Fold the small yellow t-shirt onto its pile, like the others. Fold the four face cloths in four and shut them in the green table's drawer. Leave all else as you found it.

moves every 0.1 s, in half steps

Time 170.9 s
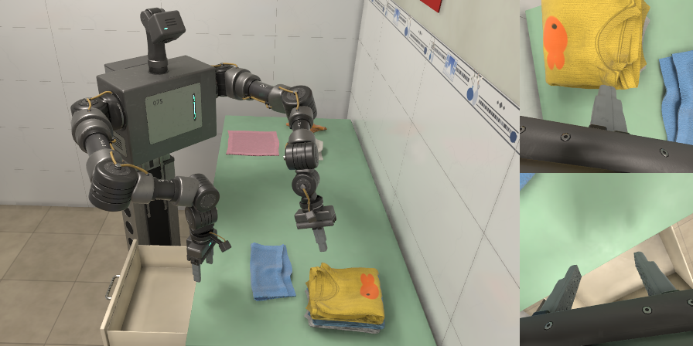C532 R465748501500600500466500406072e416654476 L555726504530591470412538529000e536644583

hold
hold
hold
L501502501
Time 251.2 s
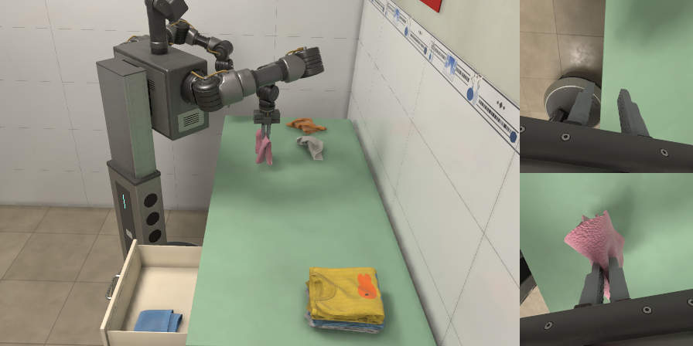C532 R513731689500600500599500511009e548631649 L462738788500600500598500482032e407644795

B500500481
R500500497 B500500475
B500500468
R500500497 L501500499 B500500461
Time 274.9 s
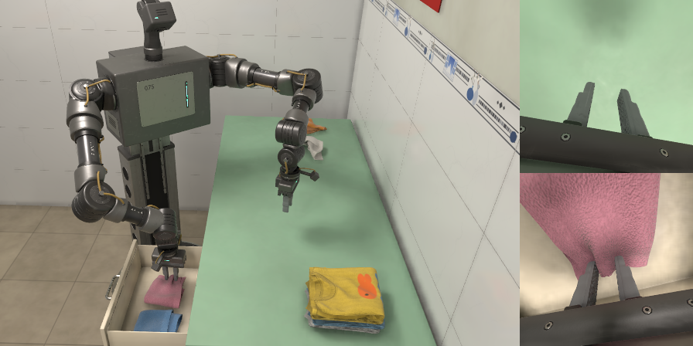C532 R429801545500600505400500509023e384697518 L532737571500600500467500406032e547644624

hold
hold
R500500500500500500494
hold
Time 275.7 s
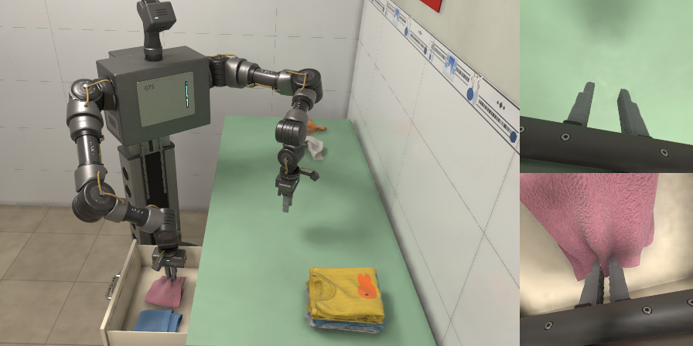C532 R429801545500600505400500509009e385697518 L532737571500600500467500406032e547644624

hold
R498502499
R498498499502500501500
R499482494504500501500
R500462490510500500500
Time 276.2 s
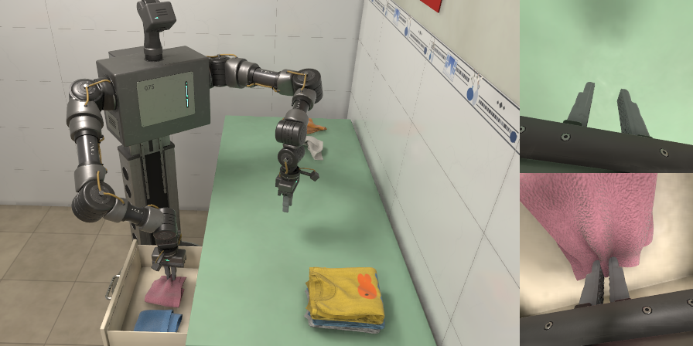C532 R429800545500600506400499509009e384696517 L532737571500600500467500406032e547644624

R499450487513500499500
R496446485514500501500
R499448482514502501500
R498450476517502500500
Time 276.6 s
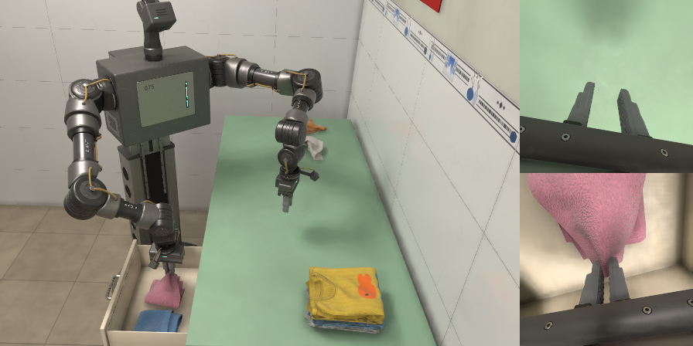C532 R429790542500599514400499509008e380690513 L532737571500600500467500406032e547644624

R499454474519502501500
R499456472519502501500
R499460467520502500500
R497464463522504501500
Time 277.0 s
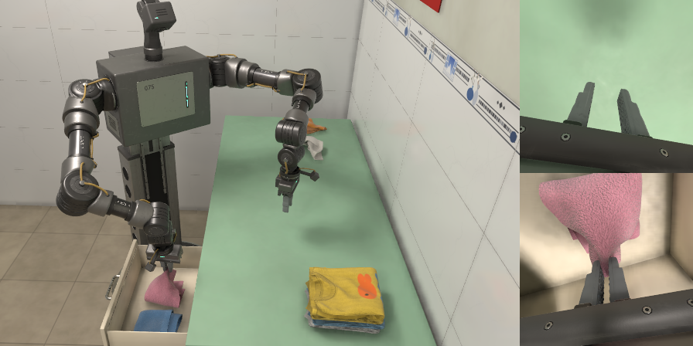C532 R429782537500596526401497510008e377684510 L532737571500600500467500406032e547644624

R496466458522504501500
R496468458522502501500
R498474456522502501500
R496482458519502501500
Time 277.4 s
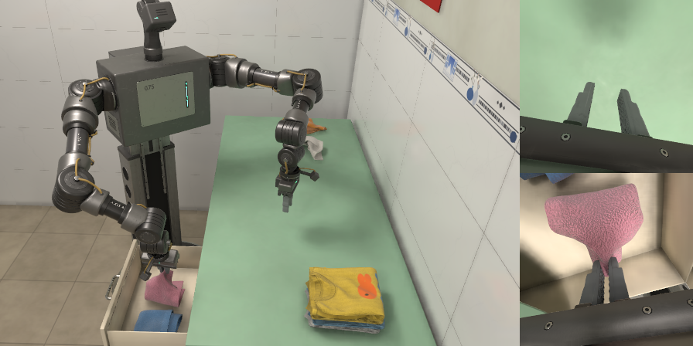C532 R428776529501592540401495512008e376680508 L532737571500600500467500406032e547644624

R496490458518502503500
R497492460516502502500
R500494473512502501500
hold
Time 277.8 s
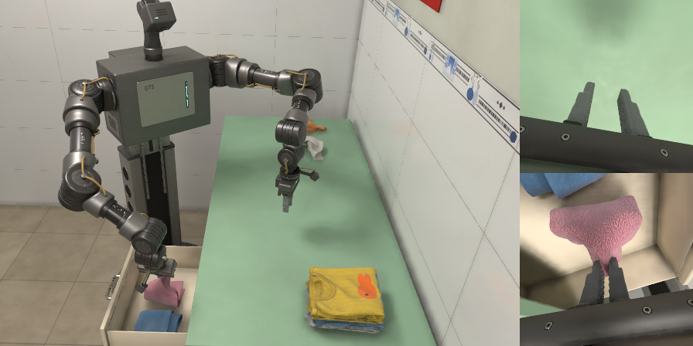C532 R428774522500587549401493513008e381679509 L532738571500600500467500406032e547644624

hold
hold
hold
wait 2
R498500499
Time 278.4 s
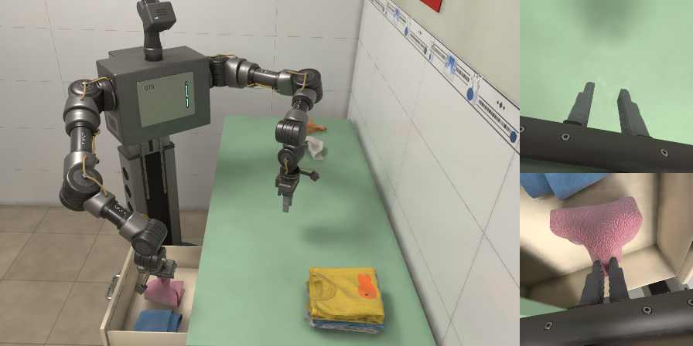C532 R428774521500587550401493513008e381679509 L532738571500600500467500406032e547644624

R499506492500498500500
R499514484
R501520481
R500522483498498499500
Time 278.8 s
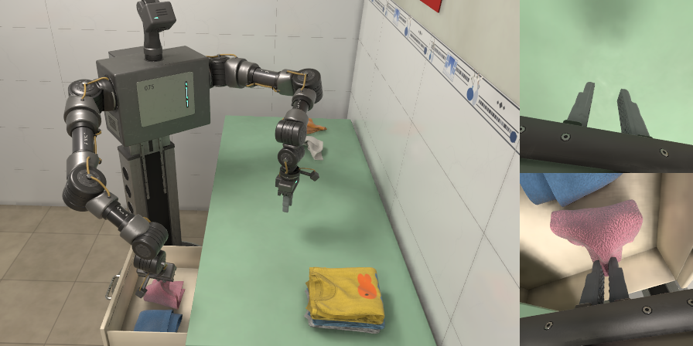C532 R428776519500587550401493512008e384680510 L532737571500600500467500406032e547644624

R500518503492494497500
R500512527485492497500
R501508543480492497500
R504508545478494496500
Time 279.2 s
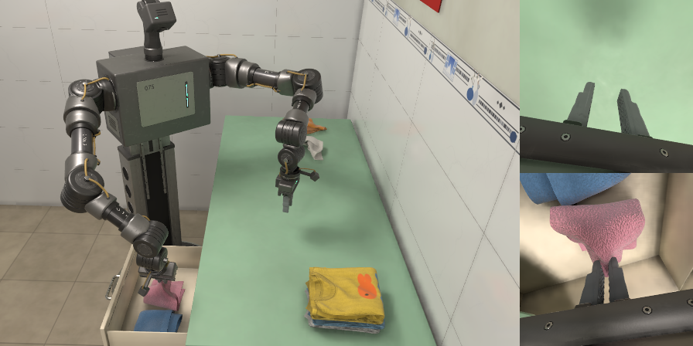C532 R428779521500589545401495509008e381681509 L532738571500600500467501406032e547644624

R502514544478494496500
R504520542478492496500
R500526540477492498500e498510503
R502526538477492498500
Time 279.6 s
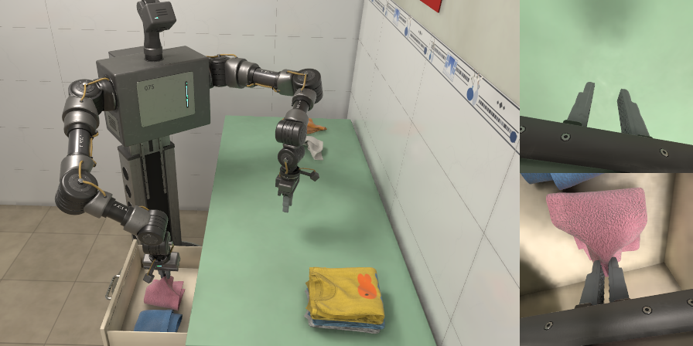C532 R428783530500596529400499504008e377683509 L532738571500600500467501406032e547644624

R502526534477494498500
R501524528480496497500
R501526523481496499500
R502524521483496500500
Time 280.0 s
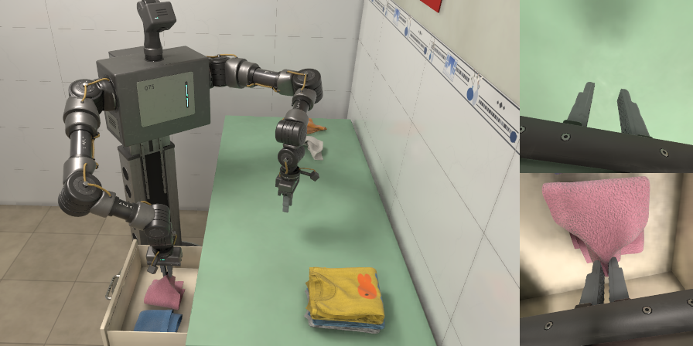C532 R429788536500599515400500501008e379686511 L532737571500600500467500406032e547644624

R501516516
R500506507494500501500
hold
hold
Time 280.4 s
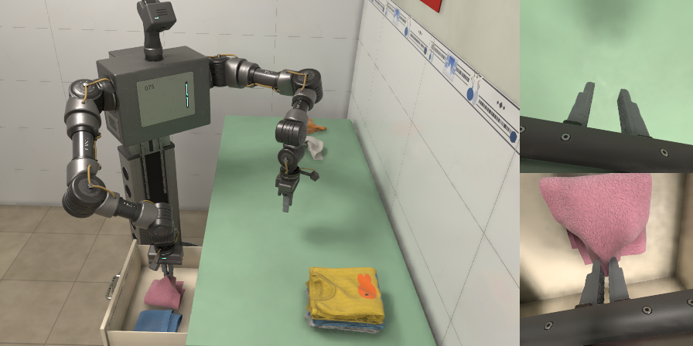C532 R429790538500599510400500501008e381688512 L532737571500600500467500406032e547644624

hold
R499488494
R498478489500500500540
R498480489500500500540
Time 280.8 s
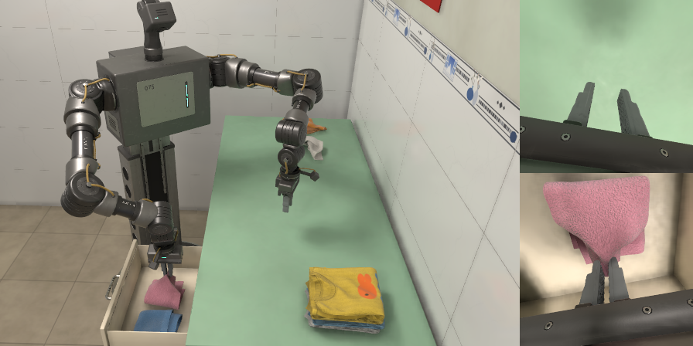C532 R429787537500599510400500501016e380687511 L532737571500600500467500406032e547644624

R499492494500500500540
R500498497500500500540
R501500498500500500533
R500500500
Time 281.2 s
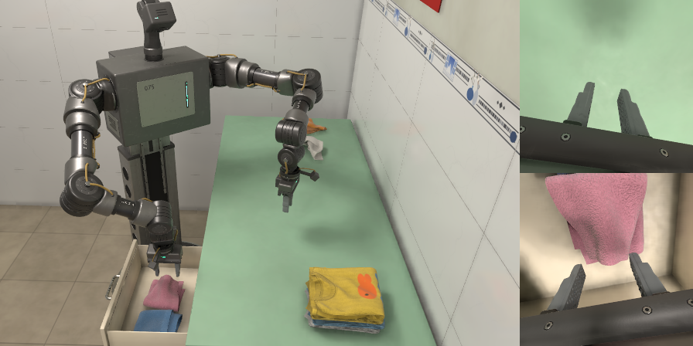C532 R429787536500599510400500501067e380686511 L532737571500600500467500406032e547644624

hold
hold
R499496502
R500480503496500499500
R499460504493500500500
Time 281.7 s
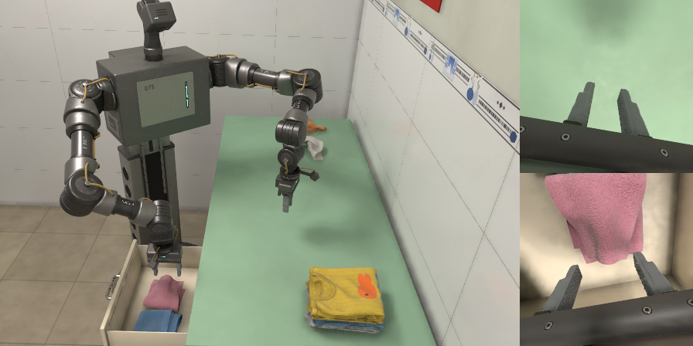C532 R428787536500599510400500501070e380685511 L532737571500600500467500406032e547644624

R500446507490500500500
R498444509490500500500
R498444509490500500500
R500450507490500500500
